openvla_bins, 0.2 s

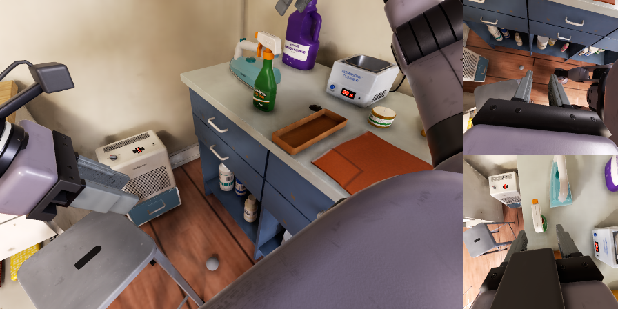R 146 -364 529, -33 35 88, 79 -41 46, 61. L -153 52 297, 47 40 79, 57 55 -61, 34. Head -35 42. Camera 1259, 0 -74 -67

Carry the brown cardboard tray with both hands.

120 140 143 128 132 131 165 128 128 128 128 128 128 92 128 128
